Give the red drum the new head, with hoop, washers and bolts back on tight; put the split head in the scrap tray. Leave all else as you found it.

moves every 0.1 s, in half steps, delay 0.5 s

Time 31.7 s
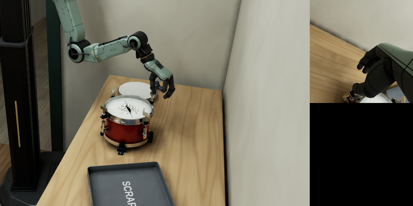C530 R523715653500600500592500460040t519526649i531586650m508585650r486548580e425692700

R534474494
R511456500
R499466501
R497486500
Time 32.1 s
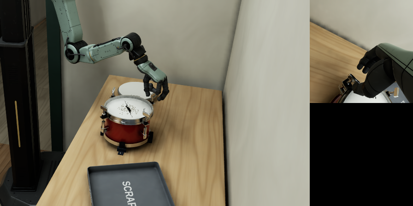C530 R518715644500600500592500460040t519526649i531586650m508585650r486548580e424692697

hold
hold
hold
hold
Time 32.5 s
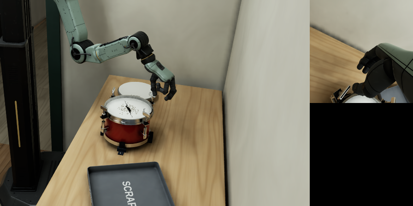C530 R525711641500600500592500460040t519526649i531586650m508585650r486548580e431689693

R482500505
R462500508
R444500510
R430500513
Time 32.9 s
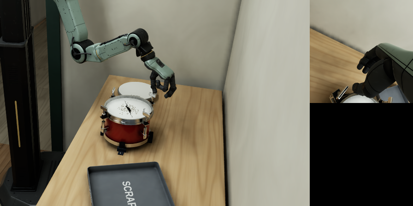C530 R525709641500600500592500460040t519526649i531586650m508585650r486548580e432689693

R420500515
R417500515
R415502516
R417502515
